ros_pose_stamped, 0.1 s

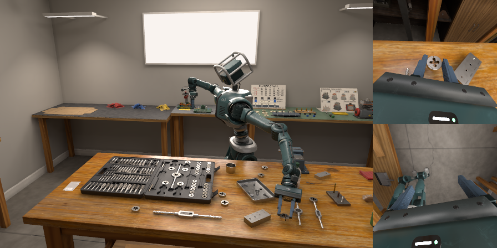R 301 -368 241, 0 1 -100, 0 -100 -1, 110. L 22 921 53, 40 72 -57, 88 -48 1, 37. Base. Camera 505 1869 756, -6 -95 -29, -100 7 -1
right_pose: {position: {x: 0.3007, y: -0.3677, z: 0.2407}, orientation: {x: -1.000, y: 0.000, z: 0.000, w: 0.003}}
right_gripper: {position: 0.1100}
left_pose: {position: {x: 0.0222, y: 0.9207, z: 0.0535}, orientation: {x: -0.759, y: -0.455, z: -0.403, w: 0.235}}
left_gripper: {position: 0.0366}
base: {forward: 0.0000, left: 0.0000, turn_left: 0.000}

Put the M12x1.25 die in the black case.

right_pose: {position: {x: 0.3009, y: -0.3678, z: 0.2406}, orientation: {x: -1.000, y: 0.000, z: 0.000, w: 0.004}}
left_pose: {position: {x: 0.0359, y: 0.9041, z: 0.0902}, orientation: {x: -0.775, y: -0.426, z: -0.411, w: 0.220}}
left_gripper: {position: 0.0267}
base: {forward: -0.0001, left: 0.0000, turn_left: 0.000}
